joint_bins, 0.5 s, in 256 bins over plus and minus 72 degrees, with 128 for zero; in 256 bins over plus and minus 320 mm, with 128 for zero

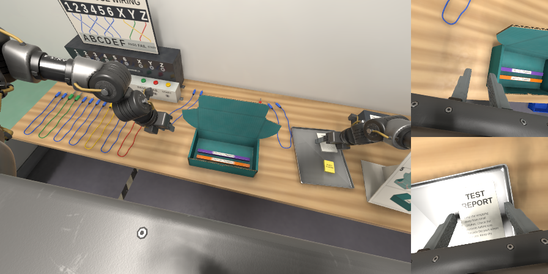R joints 68 41 -111 53 -30 2 -78, 646 -466 20, 37 5 -93, 12 -99 0, 86. L joints 90 46 -116 124 -49 -29 -24, 474 234 179, 34 -21 -92, -7 -98 20, 30. Torso joints 861. Base. Camera 118 14 743, 52 10 -85, 20 -98 0

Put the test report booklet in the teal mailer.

128 128 128 128 128 128 128 106 128 128 128 128 128 128 128 69 128 128 128 128
